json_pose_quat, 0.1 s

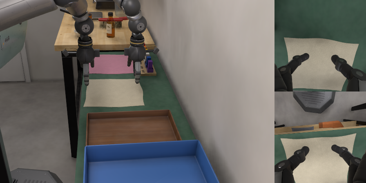R 378 113 68, -1 0 -100, -19 98 0, 52, tips 0 -35 145, 23 103 129, 0 34 147, -23 103 129. L 589 150 74, 1 -1 -100, 20 -98 1, 51, tips 0 35 145, 23 -102 129, 0 -34 147, -23 -103 129. Base. Camera 667 -1041 664, -5 87 -49, 100 8 3
{"right": {"position": [0.378, 0.113, 0.068], "rotation": [0.002, 0.097, -0.995, -0.002], "gripper": 0.052, "thumb": [0.000, -0.035, 0.145], "index": [0.023, 0.103, 0.129], "middle": [0.000, 0.034, 0.147], "ring": [-0.023, 0.103, 0.129]}, "left": {"position": [0.589, 0.150, 0.074], "rotation": [0.005, 0.995, 0.100, 0.003], "gripper": 0.051, "thumb": [0.000, 0.035, 0.145], "index": [0.023, -0.102, 0.129], "middle": [0.000, -0.034, 0.147], "ring": [-0.023, -0.103, 0.129]}, "base": [0.000, 0.000, 0.000]}

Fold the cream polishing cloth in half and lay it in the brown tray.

{"right": {"position": [0.379, 0.112, 0.066], "rotation": [0.003, 0.095, -0.996, -0.002]}, "left": {"position": [0.589, 0.150, 0.072], "rotation": [0.003, 0.995, 0.098, 0.004], "gripper": 0.052, "index": [0.023, -0.103, 0.129], "ring": [-0.023, -0.102, 0.129]}}
